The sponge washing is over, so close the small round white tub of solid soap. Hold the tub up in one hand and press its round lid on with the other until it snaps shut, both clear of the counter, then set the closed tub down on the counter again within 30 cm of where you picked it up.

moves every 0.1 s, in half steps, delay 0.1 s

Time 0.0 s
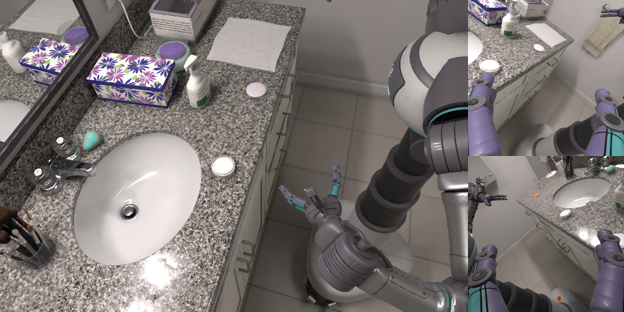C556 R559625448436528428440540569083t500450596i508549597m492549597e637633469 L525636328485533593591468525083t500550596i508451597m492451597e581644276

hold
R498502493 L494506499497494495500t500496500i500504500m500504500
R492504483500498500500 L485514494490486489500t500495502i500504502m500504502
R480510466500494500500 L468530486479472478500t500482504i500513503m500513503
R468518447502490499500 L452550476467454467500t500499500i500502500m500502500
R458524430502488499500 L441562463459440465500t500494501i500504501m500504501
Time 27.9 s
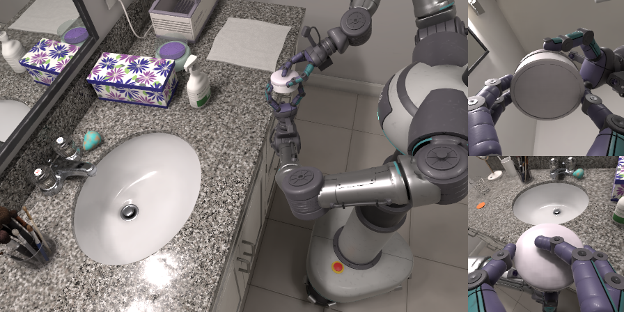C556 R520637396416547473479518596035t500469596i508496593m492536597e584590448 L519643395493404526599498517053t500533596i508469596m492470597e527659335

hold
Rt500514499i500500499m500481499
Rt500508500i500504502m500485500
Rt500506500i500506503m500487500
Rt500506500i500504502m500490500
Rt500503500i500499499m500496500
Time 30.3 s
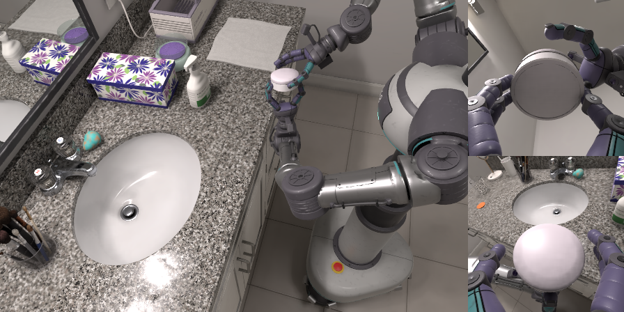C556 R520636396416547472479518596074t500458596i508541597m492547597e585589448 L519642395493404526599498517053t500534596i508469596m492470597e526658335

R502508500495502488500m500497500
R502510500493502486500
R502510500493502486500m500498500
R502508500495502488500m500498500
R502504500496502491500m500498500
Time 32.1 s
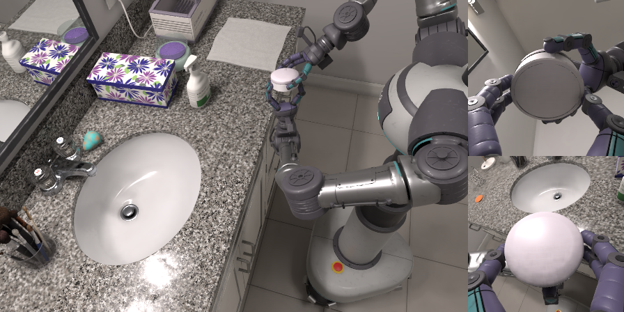C556 R520639396423557471484527595058t500463596i508534597m492533597e586588446 L519642395493404526599498517053t500533596i508469596m492470597e526658335

Rt500505500i500497500m500497500
Rt500511500i500494500m500494500
Rt500512500i500493500m500492500
Rt500511500i500490500m500490500
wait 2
Lt500478497i500518498m500517497
Lt500498500i500502500m500502500
Lt500501500i500499500m500499500
hold
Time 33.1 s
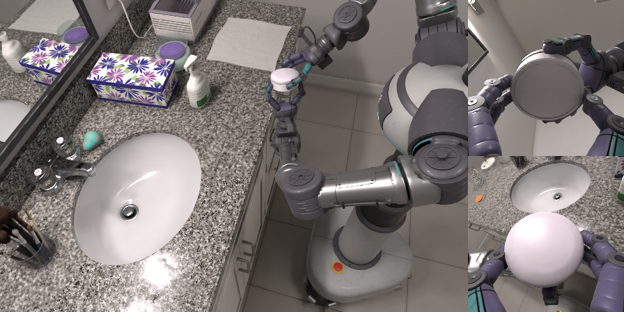C556 R520639396423557471484527595056t500465596i508533597m492532597e586588446 L519642395493404526599498517057t500536595i508467596m492468597e526658335

Lt500500501m500499500
Lt500501500i500499500
Lt500503500i500496500m500496500
Lt500506499i500492500m500493500
Lt500505500m500493500
Lt500502500i500496500
Li500499500
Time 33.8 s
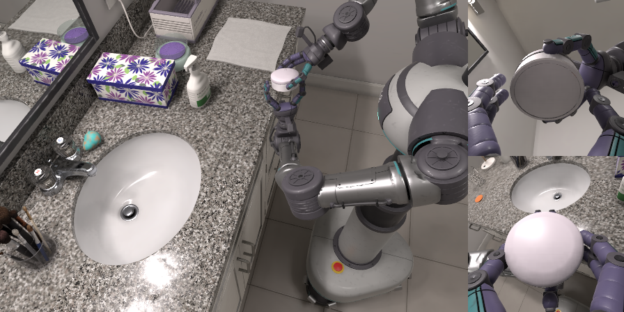C556 R520639396423557471484527595056t500465596i508533597m492532597e585588446 L519642395493404526599498517071t500542595i508460597m492461597e526658335

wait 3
R500496500
R499488504
R497476512
R494460523502502500500e535482492
R487460544506506501500e531494510
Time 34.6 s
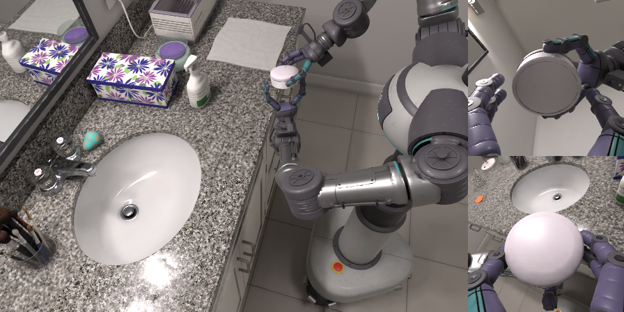C556 R520637397423557471484527595056t500465596i508533597m492532597e588586445 L519642395493404526599498517070t500541595i508459597m492460597e526658335

R476480570512510503500e515510531
R469506589516514502500e502518533
R466524595518516502500
R467538591518516502500
R466550584518516502500
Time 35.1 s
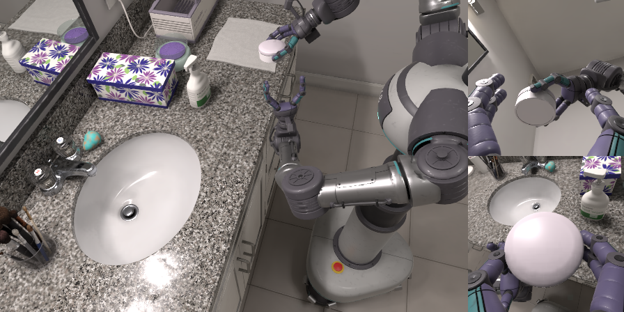C556 R513634416420559485493516598056t500465596i508533597m492532597e591588450 L519642395493404526599498517070t500541595i508459597m492460597e526658335

R467564572516516502500
R472578555512514503500
R478588538510510502500
R482594524508506502500
R484596513506504501500
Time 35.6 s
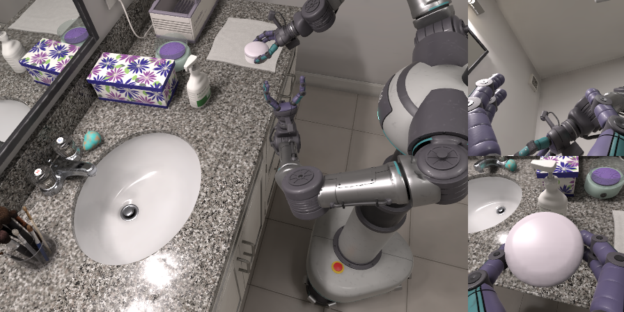C556 R506653434418558503506504600056t500465596i508533597m492532597e582601458 L519642395493404526599498517070t500541595i508459597m492460597e526658335

R488596505
R489592501502502500500
R491586502
R492576500502502500500
R494568500
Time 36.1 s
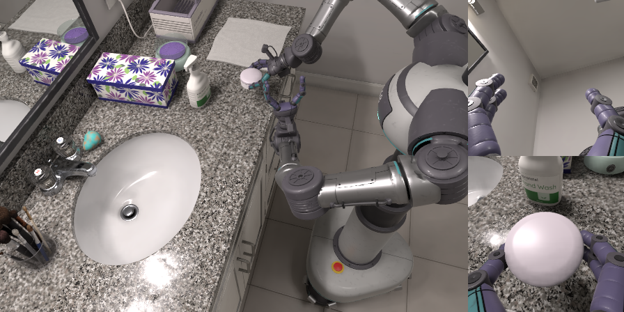C556 R502678436418557506508501600056t500465596i508533597m492532597e571619462 L519642395493404526599498517070t500541595i508459597m492460597e526658335

R494558499
R496546501
R498534500
R500522500
R500512500
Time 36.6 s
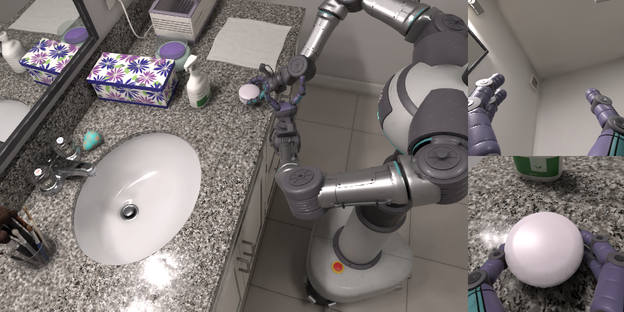C556 R501692436418557507509500600056t500465596i508533597m492532597e567630460 L519642395493404526599498517070t500541595i508459597m492460597e526658335

R500506500
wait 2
R500500500t500509500i500493500m500492500
Rt500503500i500497500m500497500
Rt500499500i500501500m500501500
hold
Ri500501500m500501500
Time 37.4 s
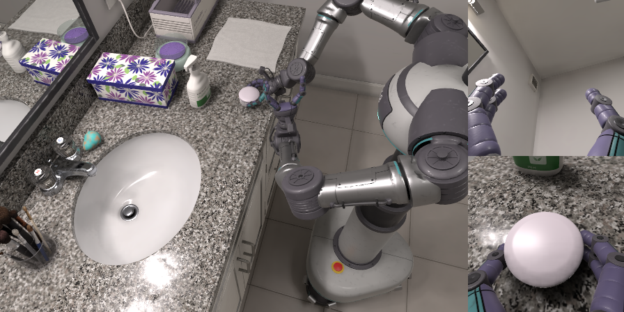C556 R500694436418557507509500600059t500463596i508534597m492533597e566632460 L519642395493404526599498517070t500541595i508459597m492460597e526658335

Rt500499500i500501500m500501500
Rt500498500i500503500m500503500
Rt500494500i500506500m500506500
Rt500496500m500506500
Rt500498500
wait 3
R504494499
R509486498
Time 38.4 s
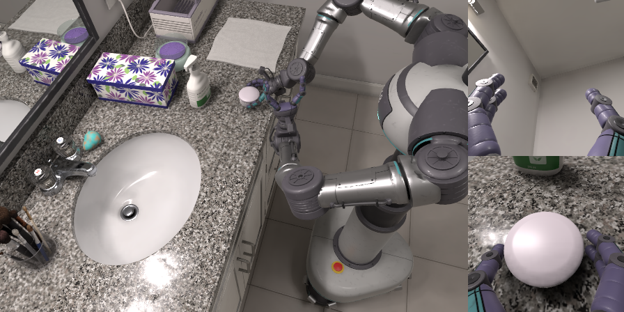C556 R500694436418557507509500600070t500459596i508540597m492540597e566632460 L519642395493404526599498517070t500541595i508459597m492460597e526658335

R515472498
R523458498
R530446497
R536440497
R538440497
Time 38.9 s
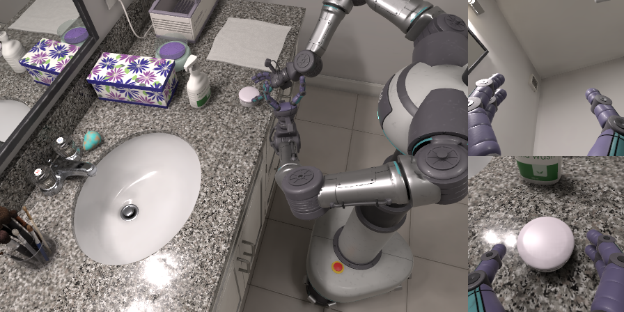C556 R505685435418557507509500600070t500459596i508540597m492540597e570625463 L519642395493404526599498517070t500541595i508459597m492460597e526658335

R538442497
R532448496
R526458496
R517472498
R511482499
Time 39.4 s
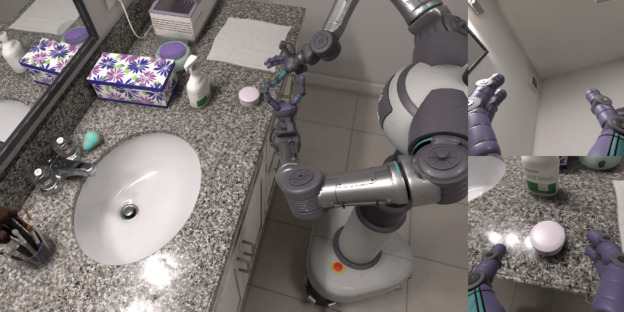C556 R514671434418557507509500600070t500459596i508540597m492540597e579614465 L519642395493404526599498517070t500541595i508459597m492460597e526658335

R506490500
hold
hold
hold
hold
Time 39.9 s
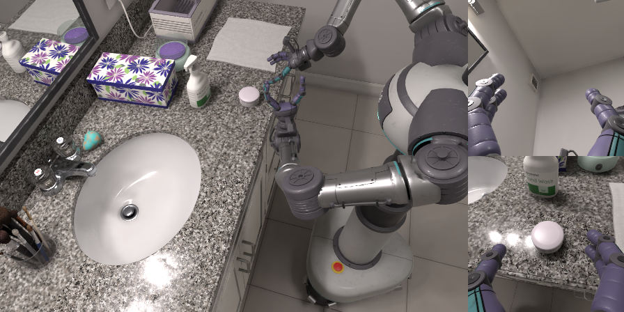C556 R515669434418557507509500600070t500459596i508540597m492540597e581613466 L519642395493404526599498517070t500541595i508459597m492460597e526658335

hold
hold
hold
hold
hold
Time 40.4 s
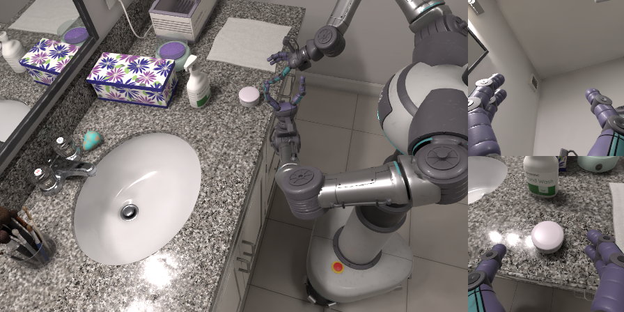C556 R515669434418557507509500600070t500459596i508540597m492540597e581613466 L519642395493404526599498517070t500541595i508459597m492460597e526658335

done
